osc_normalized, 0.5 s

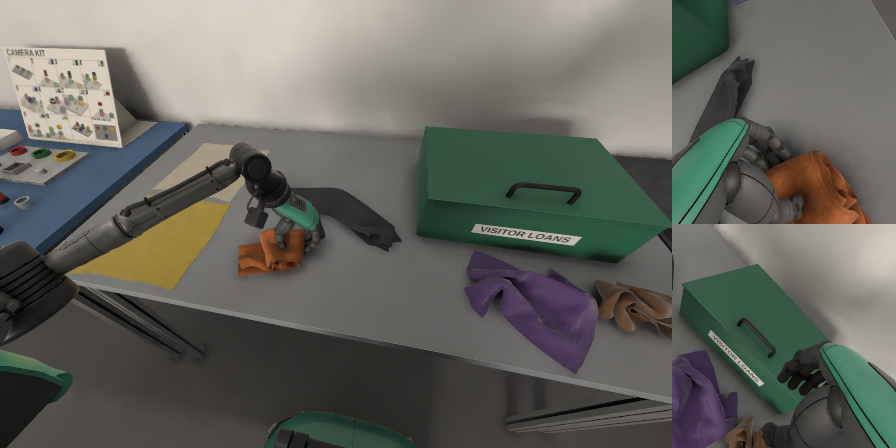R 427 -374 283, 0 0 -100, 98 21 0, 47, tips 15 16 124, 21 78 125, 4 78 125, -13 78 122, -27 80 109. L 465 188 22, -8 28 -96, -31 91 29, 41, tips 15 -21 124, 21 -75 125, 4 -78 125, -12 -75 122, -27 -77 110. Base. Head 12 40. Camera 143 16 479, 65 15 -74, 20 -98 -3

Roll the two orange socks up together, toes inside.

[0.000, 0.000, 0.000, 0.000, 0.000, 0.000, 0.03, 0.000, 0.000, 0.000, 0.000, 0.000, 0.000, 0.000, 0.000, 0.000, 0.000, 0.000, 0.000, 0.000, 0.000, 0.000, -0.013, 0.032, 0.000, 0.125, 0.037, 0.000, 0.86, 0.004, -0.084, -0.015, 0.000, 0.075, -0.011, 0.001, 0.054, -0.007, 0.000, 0.050, 0.000, -0.001, 0.049, 0.000, 0.000, 0.000, 0.000, 0.000, 0.000]
